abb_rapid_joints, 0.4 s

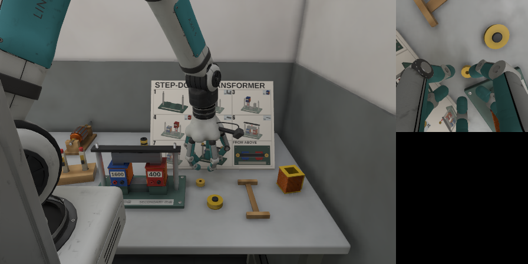R joints 33 23 120 0 32 -129, 454 -259 90, 7 -5 -100, -9 99 -6, 44, tips 0 -30 147, 28 -9 147, 18 25 147, -18 24 146, -28 -9 147. Torso joints 665. Base. Camera -178 -231 486, 90 -1 -43, 0 -100 1
MoveAbsJ [33.4,23.1,120.0,-0.1,31.7,-128.7], vmax, fine, tool0;
g_MoveTo 44.4;
Set_thumb [0.0,-30.3,146.6];
Set_index [28.5,-9.1,146.7];
Set_middle [17.6,24.6,146.6];
Set_ring [-17.6,24.4,146.4];
Set_little [-28.4,-9.3,146.8];
Set_torso [664.5];
Set_base [0.0,0.0,0.0];

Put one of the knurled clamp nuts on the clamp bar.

MoveAbsJ [31.7,29.7,116.4,-0.3,34.0,-131.3], vmax, fine, tool0;
g_MoveTo 44.9;
Set_index [29.2,-9.5,146.7];
Set_middle [17.7,24.7,146.6];
Set_ring [-17.6,24.5,146.3];
Set_little [-28.4,-9.4,146.8];
